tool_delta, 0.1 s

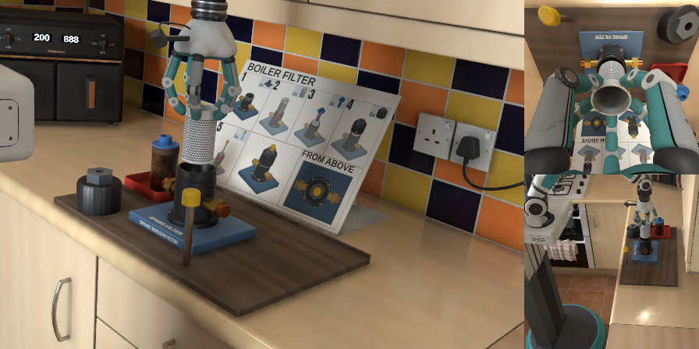R -78 240 1090, 0 100 0, 15 0 99, 50, tips 0 -32 146, 29 -9 146, 19 26 146, -20 28 146, -32 -11 146. Base. Camera 477, 3 30 95, 99 -11 0

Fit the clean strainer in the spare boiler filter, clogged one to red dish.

R500499503500500500485t500513495i481505492m490486493r510483492l519506492 B500500500
